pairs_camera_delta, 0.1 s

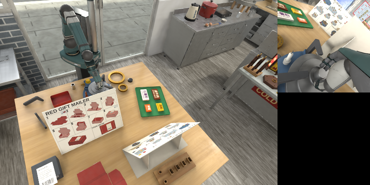R -309 -52 1169, -14 63 76, 55 69 -47, 36, tips 15 21 124, 23 73 125, 7 72 125. Base. Camera 1007, 13 -64 -76

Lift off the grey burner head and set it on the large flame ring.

position x=+0 y=+0 z=+0 rotation rx=-0.1 ry=+0.0 rz=+0.1 grip=-7 thumb thumb_x=+0 thumb_y=+4 thumb_z=+0 index index_x=+0 index_y=-4 index_z=+0 middle middle_x=+0 middle_y=-5 middle_z=+0 | base forward=+0 left=+0 turn_left=+0.0
